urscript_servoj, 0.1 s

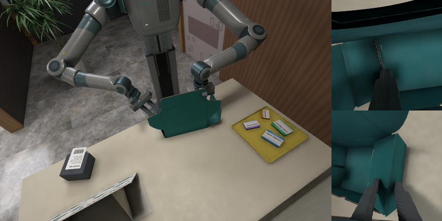R joints 52 51 -84 117 55 -45 73, 523 -122 80, 25 53 -81, 0 -84 -55, 32. L joints 61 29 -82 102 63 -89 72, 549 108 76, 0 0 -100, 1 -100 0, 0. Torso joints 830. Base. Camera 1138 -107 790, -67 3 -74, 20 97 -14
servoj([0.9028, 0.8859, -1.4582, 2.0440, 0.9562, -0.7768, 1.2816]) # right
rq_move(190) # right
servoj([1.0564, 0.5088, -1.4287, 1.7837, 1.1078, -1.5467, 1.2528]) # left
rq_move(255) # left
set_torso([0.830])
set_base([0.000, 0.000, 0.0000])

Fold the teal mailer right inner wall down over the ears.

servoj([0.9594, 0.7862, -1.5064, 2.0622, 0.8377, -1.0222, 1.4027]) # right
rq_move(191) # right
servoj([1.0470, 0.5084, -1.4339, 1.7710, 1.1001, -1.5353, 1.2458]) # left
set_base([0.000, 0.000, -0.0001])
